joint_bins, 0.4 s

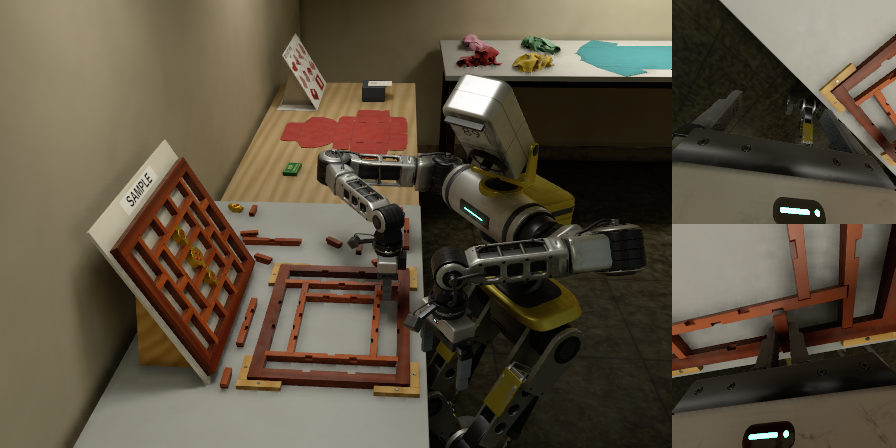R joints 95 28 -94 124 -87 87 125, 311 -57 58, 0 0 -100, -49 -87 0, 15. L joints -27 125 30 100 120 -83 26, 412 351 179, 0 0 -100, 0 -100 0, 110. Torso joints 345. Base. Camera 1000 1195 1028, -36 -80 -48, -91 42 -2

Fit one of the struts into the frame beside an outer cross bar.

126 124 126 126 125 127 132 0 128 128 128 128 128 128 128 255 128 128 128 128
